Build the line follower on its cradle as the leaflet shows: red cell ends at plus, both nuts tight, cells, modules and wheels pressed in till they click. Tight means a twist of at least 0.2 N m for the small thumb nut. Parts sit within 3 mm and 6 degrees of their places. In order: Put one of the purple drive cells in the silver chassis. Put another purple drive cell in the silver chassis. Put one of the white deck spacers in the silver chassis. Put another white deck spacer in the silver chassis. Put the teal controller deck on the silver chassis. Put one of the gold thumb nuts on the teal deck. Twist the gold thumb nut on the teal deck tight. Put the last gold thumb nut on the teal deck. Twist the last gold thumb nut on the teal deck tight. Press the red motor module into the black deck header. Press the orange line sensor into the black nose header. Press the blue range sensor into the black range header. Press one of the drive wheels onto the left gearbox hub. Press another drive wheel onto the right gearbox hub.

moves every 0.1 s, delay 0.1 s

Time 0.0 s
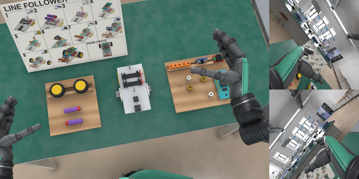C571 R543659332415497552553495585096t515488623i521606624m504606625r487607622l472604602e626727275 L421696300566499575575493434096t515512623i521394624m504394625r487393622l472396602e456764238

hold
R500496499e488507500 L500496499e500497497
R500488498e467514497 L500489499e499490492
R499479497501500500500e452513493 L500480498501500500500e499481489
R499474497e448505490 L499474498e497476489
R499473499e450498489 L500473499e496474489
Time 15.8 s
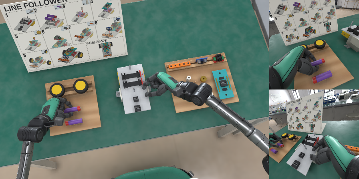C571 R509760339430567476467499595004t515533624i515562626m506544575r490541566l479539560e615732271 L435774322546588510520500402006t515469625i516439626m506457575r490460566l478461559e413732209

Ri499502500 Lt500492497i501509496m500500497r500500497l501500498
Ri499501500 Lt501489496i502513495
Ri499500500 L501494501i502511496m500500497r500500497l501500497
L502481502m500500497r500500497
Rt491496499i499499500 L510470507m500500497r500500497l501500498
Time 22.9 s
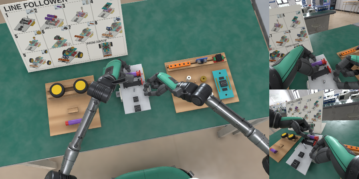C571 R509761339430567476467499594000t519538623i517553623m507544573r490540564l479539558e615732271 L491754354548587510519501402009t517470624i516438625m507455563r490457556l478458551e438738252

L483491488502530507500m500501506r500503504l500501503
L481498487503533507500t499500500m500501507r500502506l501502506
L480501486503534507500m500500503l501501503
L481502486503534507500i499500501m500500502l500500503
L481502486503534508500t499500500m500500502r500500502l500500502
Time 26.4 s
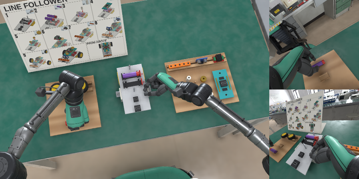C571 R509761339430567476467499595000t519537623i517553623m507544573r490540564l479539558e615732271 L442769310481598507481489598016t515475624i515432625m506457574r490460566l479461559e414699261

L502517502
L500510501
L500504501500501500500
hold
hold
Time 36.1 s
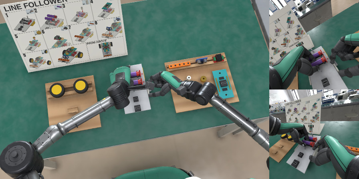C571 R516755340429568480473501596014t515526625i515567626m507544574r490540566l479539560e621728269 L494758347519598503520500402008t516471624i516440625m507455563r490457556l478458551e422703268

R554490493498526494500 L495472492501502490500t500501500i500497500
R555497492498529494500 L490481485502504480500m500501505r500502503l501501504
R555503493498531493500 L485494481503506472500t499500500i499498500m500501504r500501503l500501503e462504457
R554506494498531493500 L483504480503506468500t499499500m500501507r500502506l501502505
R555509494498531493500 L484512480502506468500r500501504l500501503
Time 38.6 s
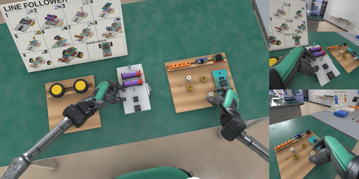C571 R572761336459582540571501570016t515525625i515568625m507544574r490540566l479539560e637722241 L487759335574568504506499400009t515470624i515436625m506456574r490459565l479461559e404707242

L498505500t500498500i500502500m499500500l500500501
Lt500495499i500504499l501500500
L500502500t502485495i503515495m500500498r500500498l501500498
L500504500t500499500i500501500m501500500r500501500l501500500
L500507500t501492497i501508497m500500498r500500499l500500499
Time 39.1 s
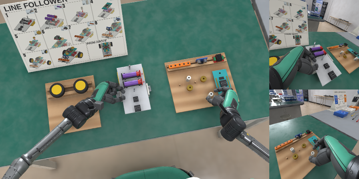C571 R572761336459582540571501570016t515525625i515568625m507544574r490540566l479539560e637722241 L486761335574567505507500400000t516459622i517448623m506456573r490459564l479461558e404708242

L500508499t499507502i498493502m500500501r500500502l500500501
L500506499t499507502l500500501
Lt497510503r500500501
Lt496509503i498492503m500500501
Lt495509502i498491503
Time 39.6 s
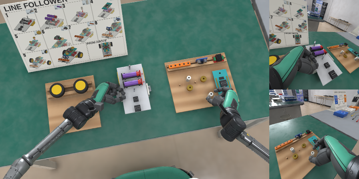C571 R572761336459582540571501570016t515525625i515568625m507544574r490540566l479539560e636722241 L486762335575566506507500400000t518465624i516444624m506456574r490460566l479461560e404708242

L500506500t495509502i499490503
R500501501 Lt494508502i498490503
R502507505 L500508499i498490502
R504514508 Lt493507501i498491502
R504518508501500500500 Li498491501
R503518505 L500508499t492507500i498491502
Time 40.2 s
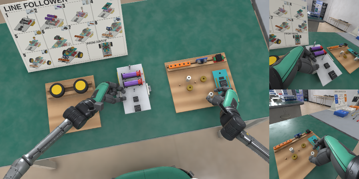C571 R573766339459582540571501570016t515525625i515568625m507544574r490540566l479539560e635724240 L486762335575566506507501400003t517467625i516441625m506456574r490460566l479461560e404708242

R501516502
R500512501 Lt492506500i498491502
R500508500 Lt492505500
Lt492505500
Li498492501
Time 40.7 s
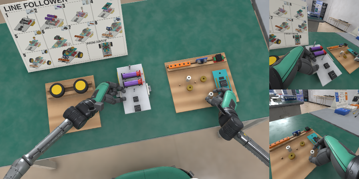C571 R574771339459582541571500570016t515525625i515568625m507544574r490540566l479539560e634726239 L487762335575566506507501400005t516468624i516439626m506456574r490460566l479461560e404708242

Lt492504500
Lt491504500i498493501
Lt497498499i500503499m500500499
R499500502 Lt499491498i501511497m500500497r500500498l500500498
R499500503 L499508499t501483495i503518494r500500497
L499507499t501480493i504520492m500500497r500500497l501500497
Lt499488496i502510496m500500497r500500497
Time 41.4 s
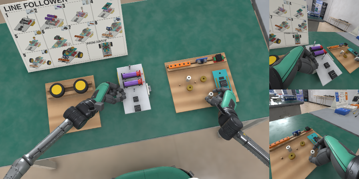C571 R573771339459582541571500570016t515525625i515568625m507544574r490540566l479539560e634726239 L486763335574567505507500400000t520459622i520449623m506456571r490460563l479461557e404708242

L500505500t497494498i499504498m500500497r500500497l501499497
L500505500t495508503i497490503m500500504r500500502l500500503
L499507500t496507502i498491503r500500505l500500503
R500501501t500507500i500495500 Lt496507502i498489503m500500502r500500504
Lt495507502i497489503m500500501l500500501
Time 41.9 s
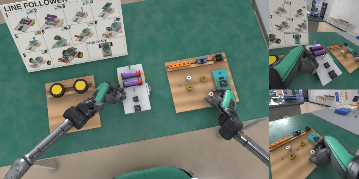C571 R574771339459582541571500570011t515529625i515566626m507544574r490540566l479539560e634726239 L487762335575566506507501400000t519462623i517447623m506456573r490460566l479461559e404708242

Rt500506500i500495500 Lt494508501i497487503l500500501
Rt500505500i500495500 Lt493508501i496486503
Rt500505500i501495500 Lt492508501i496485503
Rt500505500i501494500 Lt492508502i496485504
Rt500504498i500495498 Li496485504
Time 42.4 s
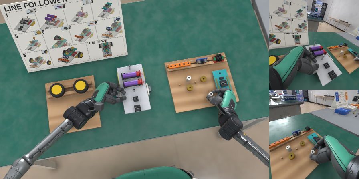C571 R574771339459582541571500570004t515534625i516561626m507544574r490540566l479539560e634726239 L487762335575566506507501400000t518465624i516443624m506456574r490460566l479461559e404708242

Rt501508497i501491497m500500498r500500498l500500498 Lt492508501i497485503
Rt501512495i502488495m500500497r500500497l501500497 Lt492507501
Ri502489496m500500497 L499509499t492506500i497486502
R499493502t501511497i502491497m500500497r500500497l501501497e503495504 Lt491506500
R497478503t501507499i501494499m500500497r500500497e505492508 Li497488502
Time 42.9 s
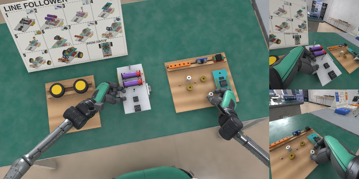C571 R573769339459582541571500570003t515534624i516560625m507544570r491540562l479540556e634726240 L487762335575566506507501400005t516468624i515438626m506456574r490460566l479461559e404708242

R485467507m500500497l500500498e498500516 L499509500
R465464511m500500497r500501497l500500498e482518527 L499508500
R448467516m500500497e464532539 Li497491501
R440471519e451536546 Lt492504501
R436475520t502508497i501491497m500500498r499501499l500501499e443531548 Li498493501
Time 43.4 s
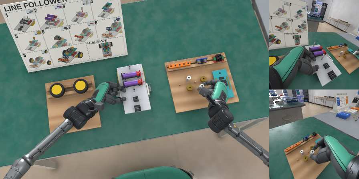C571 R556754344459582541571500570003t515535625i516561626m507544566r491541559l479540553e622735254 L487761335575566506507501400007t515468624i515436626m506456574r490460566l479461559e404708242

R433477520t502509497i501490497r499501498e438522547 Lt492503501i498494501
R433479520t502510497i501489496m500501498l500501498e437513545 Li498496500
R433482520t502511496i502489496r500501498e437505541 L499508499t492502500i498497500
R433487520500500499500t502512496i502488496l500501499e437499536 Li499499500
R432489520i502489496r500501499e437493531 Lt492502499i499500500
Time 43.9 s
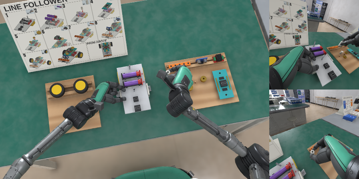C571 R522744354460582541571500570003t515535624i516560625m507545563r490542556l478542551e590741276 L487761335575566506507500400008t515468625i515434627m506456574r490460566l479461559e404708242

R433491520e440488526 Li499501500
R436493519e444485521 Li499502499
R449499515 Lt492501499i499503499
R469509509 Lt492500499i500503499
R487513505 Li500503499
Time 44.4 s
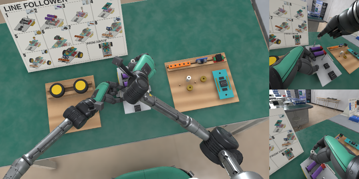C571 R494743361461583541571499570003t515535624i516560625m507545563r490543556l478542551e565735285 L487761335575566506507500400007t515469625i515437626m506456574r490460566l479461559e404708242

R497511503 Lt492499499i500504499
hold
Lt491499499
R500501501 Li499501500
L499507500
L499508500
hold
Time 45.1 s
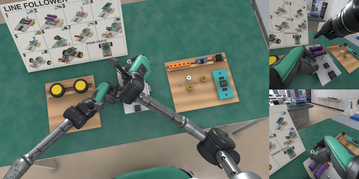C571 R493745361460582541571500570003t515535624i516560625m507545563r490543556l478542551e564735284 L487762335575566505507500400004t516467624i516440625m506456574r490460566l479461559e404708242

Lt490499499
Lt490498499
hold
R500501501
R500503501501500500500 Lt489498499i499500500
R501505501
R501507501
R501507502 L499508500
R500508502
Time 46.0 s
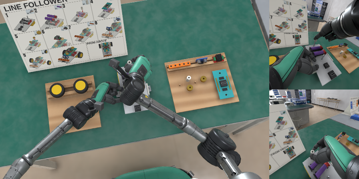C571 R494747361460582542571499570003t515535624i516560625m507545563r490543556l478542551e565736284 L487762335575566505507500400004t516467625i516440625m506456574r490460566l479461559e404708242

R500507501 Li499500500
R500507501 Lt488498499
R500507501
R500507501
R500507501 Lt488498498
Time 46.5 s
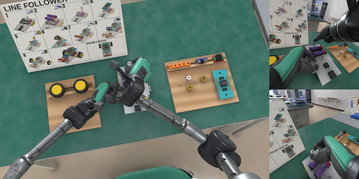C571 R493750361460582542571499570003t515535624i516560625m507545563r490543556l478542551e565737283 L487761335575566505507500400003t516466625i515440626m506456574r490460566l479461559e404708242

R500507502 Li500499500
R500507502 Li500499500
R500507501 Li500499500
R499507501 Li500501500
R500507501 Li500501500
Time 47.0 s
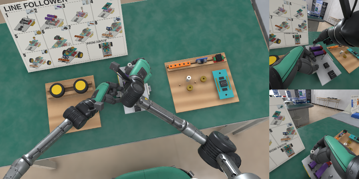C571 R493753362460582542571499570003t515535624i516560625m507545563r490543556l478542551e566738282 L487762335575566505507500400003t516467625i516440626m506456574r490460566l479461559e404708242

R500506501 Lt487499498
R500507501
R500507501 Li500499500
R499506501
R500504501 Lt488498498
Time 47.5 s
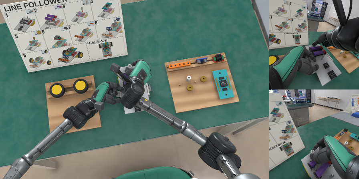C571 R493756362460582542571499570003t515535624i516560625m507545563r490543556l478542551e566739281 L487762335575566505507500400004t515467624i516440625m506456574r490460566l479461559e404708242

R500503501
hold
hold
Rt501506498i501494498
Rt499500500i499500500
Rt500499500i500501500 Lt488498499
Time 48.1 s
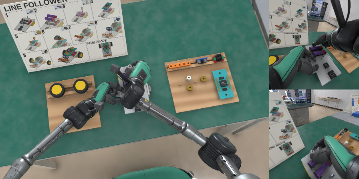C571 R494757361460582542571499570004t515534624i515561625m507545563r490543556l478542551e566739281 L487762335575566505507500400004t516467624i516440625m506456574r490460566l479461559e404708242

Rt500498500i500501500
Rt500498500i500502500
Rt500497500i500503500
Rt500494500i500506500m500498503r500499504l501498502
Rt500494500m500499503l500499503
Ri499503500m499498507r500497504l500498505 Lt489499499
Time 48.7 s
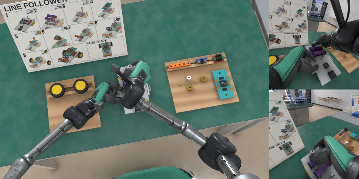C571 R494757361460582542571499570013t515528624i516568625m507544566r490542559l478541553e566739281 L487762335575566505507500400003t516467624i516440625m506456574r490460566l479461559e404708242

Rm499500506r500499505
R499494502m500500503r500499505
R499482502m500500502r500500504l501500502
R506472501m500500502
R519469499l500500502
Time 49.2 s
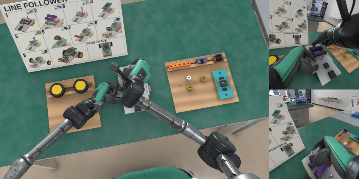C571 R494750361460582542571499570015t515526624i515569626m506543572r490540565l479539558e566738282 L487762335575566505507500400004t516467625i516440625m506456574r490460566l479461559e404708242

R536479496m500500502r500500501l500500502e529503500
R551495494m500501502e544508491
R560509493499500500500e553511483
R562516493e555509477
R561519492e555506474 Lt490500498
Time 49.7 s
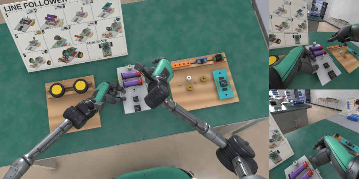C571 R522749358460582541571499570015t515526624i515569626m506544574r490540566l478539560e587741277 L487762335575566505507500400003t516467625i516440625m506456574r490460566l479461559e404708242

R560522492e554502470
R557524492499500500500e551498470
R552523494e546493471
R542519495
R530514497
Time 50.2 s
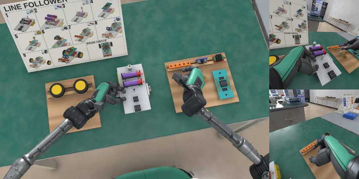C571 R547759354460582541571500570015t515526624i515569626m506544574r490540566l478539560e611740263 L487762335575566505507500400004t516467624i516440625m506456574r490460566l479461559e404708242

R518509498 Lt490499500
R509505500
Li499500500
hold
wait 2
R503508504
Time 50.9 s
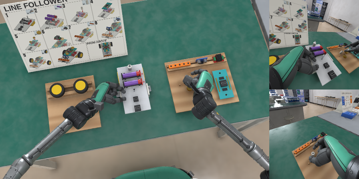C571 R551761354460582541571500570015t515526624i515569626m506544574r490540566l478539560e615739260 L487762335575566505507500400003t516467625i515440625m506456574r490460566l479461559e404708242

R505516507
R505521507 Lt490500499
R503519505
R501517502
R500513501 Lt491500499
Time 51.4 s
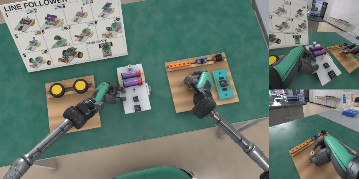C571 R553770356460582541571500570015t515526624i515569626m506544574r490540566l478539560e615740258 L487762335575566505507500400004t516467625i516440625m506456574r490460566l479461559e404708242

R500508501
R500503501
hold
Lt491499499i500499500
hold
Rt500504500i500494500
hold
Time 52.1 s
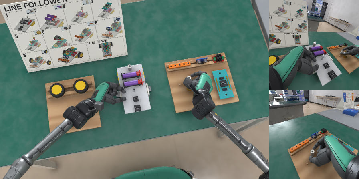C571 R553771356460582541571500570012t515528624i515566626m506544574r490540566l478539560e614740258 L487762335575566505507500400004t516467624i516440625m506456574r490460566l479461559e404708242

Rt500504500i501494500
Rt500504500i501494500
Ri501494500
Rt500503500i501494500
Rt500501500i500497499
